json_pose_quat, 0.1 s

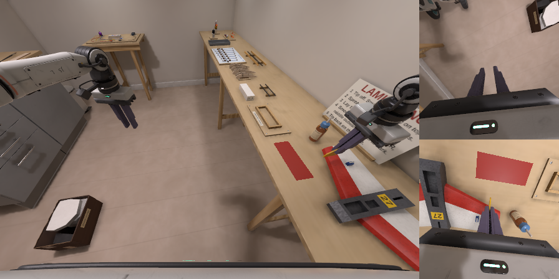R 460 -473 97, 11 -6 -99, 98 17 10, 3. L 593 339 97, 0 0 -100, 12 99 0, 26. Base. Head 0 49. Camera 148 0 506, 66 0 -75, 0 -100 0
{"right": {"position": [0.460, -0.473, 0.097], "rotation": [0.060, 0.642, 0.764, 0.013], "gripper": 0.003}, "left": {"position": [0.593, 0.339, 0.097], "rotation": [0.002, 0.062, 0.998, -0.001], "gripper": 0.026}, "base": [0.000, 0.000, 0.000], "head": [0.001, 0.849]}

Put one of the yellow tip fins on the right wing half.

{"right": {"position": [0.489, -0.517, 0.100], "rotation": [0.082, 0.641, 0.763, 0.015], "gripper": 0.000}, "left": {"position": [0.593, 0.339, 0.098], "rotation": [0.002, 0.063, 0.998, -0.002]}, "head": [-0.001, 0.848]}
